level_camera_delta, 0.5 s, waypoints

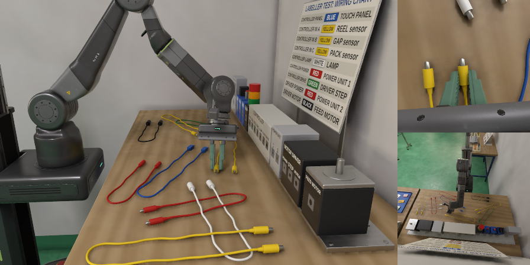R 51 377 869, -4 94 -34, -99 0 12, 13. Base. Camera 1242, 0 30 95, 100 1 0

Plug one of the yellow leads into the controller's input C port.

R516424534502439499487 B500500500
